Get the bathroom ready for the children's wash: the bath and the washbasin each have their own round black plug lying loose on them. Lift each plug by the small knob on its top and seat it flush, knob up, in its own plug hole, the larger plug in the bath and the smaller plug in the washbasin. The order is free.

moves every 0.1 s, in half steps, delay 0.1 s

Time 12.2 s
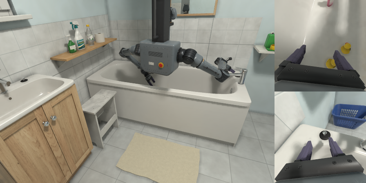C530 R750677641581558505509496400056e673646553 L539738704554583487464509407094e452625695

R537484482506524500500
R525488487504518500500
R510494494
hold
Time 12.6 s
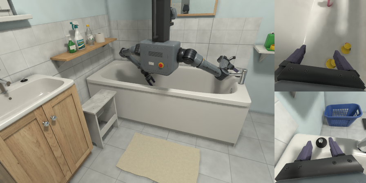C530 R757673637581558494493500400056e674644559 L539738704554583487464509407094e452625695

hold
R512514499500500500494
R526526499500502500486
R532532499
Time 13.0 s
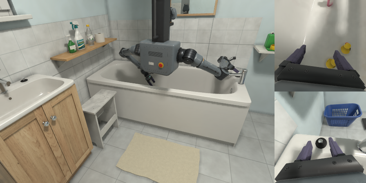C530 R759676637581558494492500400056e675644559 L539738704554583486464509407094e452625695

R528534501500500498500
R522528499
R516522499
R514520499
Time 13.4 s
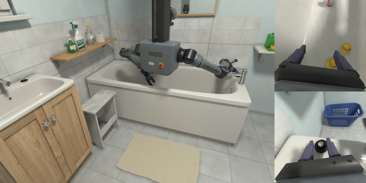C530 R765682637582557493492500400042e675642562 L539738704554583487464509407094e452625695

R514518499
R508510500
hold
hold
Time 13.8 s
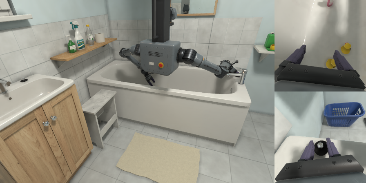C530 R767685637582557493492500400042e675642564 L539738704554583486464509407094e452625695

R500500500500500500460
R500500500500500500460
R500500500500500500460
hold
R500500500500500500469
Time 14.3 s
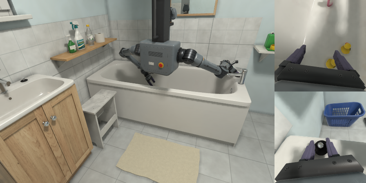C530 R767685637582557493492500400031e675642564 L539738704554583486464509407094e452625695

hold
R500498500
R496480500
R492462500
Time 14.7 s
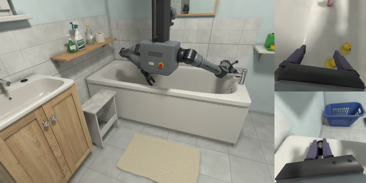C530 R767685637582557493492500400019e675642564 L539738704554583486464509407094e452625695

R492456500
R492462500
R496478500
hold
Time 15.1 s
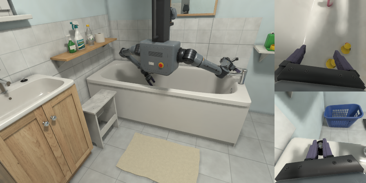C530 R765676637582557493492500400019e676641562 L539738704554583486464509407094e452625695

hold
R474498503500496500500
R448496504500494500500
R422500502500492500500
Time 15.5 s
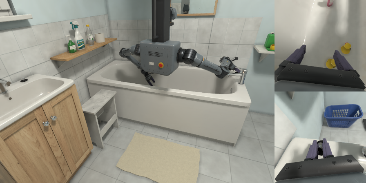C530 R763675637582557494493500400019e676642561 L539738704554583487464509407094e452625695

R404506504500490500500
R398520501500490500500
R398532499500490502500
R402542498498490502500
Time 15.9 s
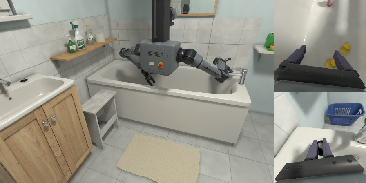C530 R743677638582557501500501400019e672647552 L539738704554583486464509407094e452625695

R406550496498490500500
R410560494500490500500
R414566494500492500500
R418570494500492500500
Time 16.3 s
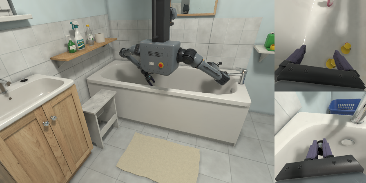C530 R722688637582557507508500400019e671648544 L539738704554583486464509407094e452625695

R422572494500490502500
R424578493500490502500
R426580491500492502500
R431584487500492502500
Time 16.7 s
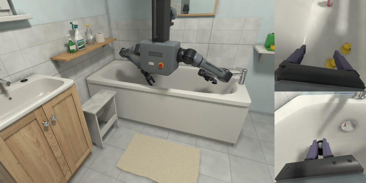C530 R704704635581557512515500401019e675642545 L539738704554583486464509407094e452625695

R431588487498490502500
R435588487498492500500
R435590487500492500500
R437590487500492500500
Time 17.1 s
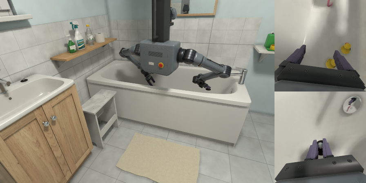C530 R689722633580557517521500402019e677638557 L539738704554583486464509407094e452625695

R439588487498492502500
R441590487498492502500
R441592485500492500500
R443592487500490500500
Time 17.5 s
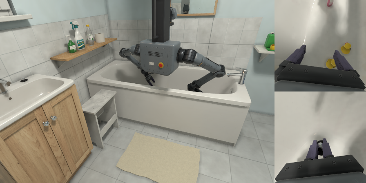C530 R676742630579557522527500404019e673644572 L539738704554583486464509407094e452625695

R442590489498490502500
R444590489498492502500e443562525
R445592487500492502500
R447590486500492500500
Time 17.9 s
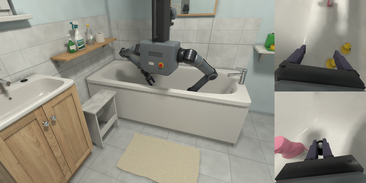C530 R663763628577557527533500406019e662656582 L539738704554583487464509407094e452625695

R450584490500490500500
R460566494
R474546497500496502500
R488524495
